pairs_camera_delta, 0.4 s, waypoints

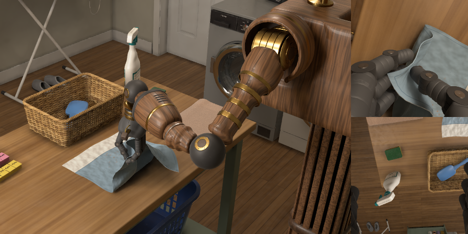R -68 -484 1959, -5 86 51, -61 38 -70, 126, tips 0 -75 145, 23 74 147, 0 74 147, -23 74 147. L -152 129 1737, -13 89 43, -95 -24 21, 1, tips 0 10 144, 23 -5 146, 0 -9 148, -23 -3 146. Camera 1129, 5 -86 -51

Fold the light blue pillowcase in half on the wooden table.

R: position x=+0 y=+0 z=+1 rotation rx=-0.1 ry=+0.0 rz=+0.0 | L: position x=-56 y=-22 z=+33 rotation rx=-0.2 ry=-3.6 rz=-3.5 grip=-1 thumb thumb_x=+0 thumb_y=-4 thumb_z=-1 index index_x=+0 index_y=+1 index_z=-1 middle middle_x=+0 middle_y=+6 middle_z=-2 ring ring_x=+0 ring_y=+1 ring_z=+0
